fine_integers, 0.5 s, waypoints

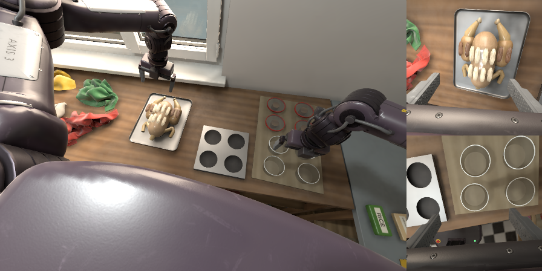R 452 -197 235, 14 1 -99, 7 -100 0, 110. L 553 385 265, -3 26 -97, 11 -96 -26, 110. Base. Camera 117 22 811, 44 16 -89, 34 -94 0
45215,-19688,23452,-31269,-1091,-2177,11000,55296,38473,26466,-28753,-1633,280,11000,0,0,0

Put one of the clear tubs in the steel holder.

45223,-19715,10304,-31271,-1090,-2173,11000,55294,38516,13326,-28758,-1639,284,11000,-3,10,4
